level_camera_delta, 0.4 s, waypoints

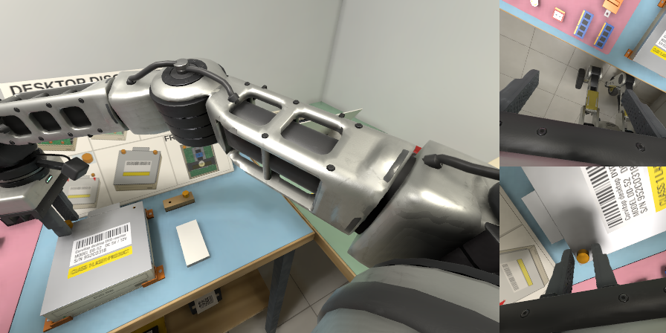R -352 337 255, 0 100 0, 24 0 -97, 24. L -407 137 6, 0 100 0, 77 0 64, 110. Head -40 38. Camera 393, 0 62 79, 100 0 0

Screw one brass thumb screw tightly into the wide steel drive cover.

R500500500500388500500 L500500500500498500500 E501500
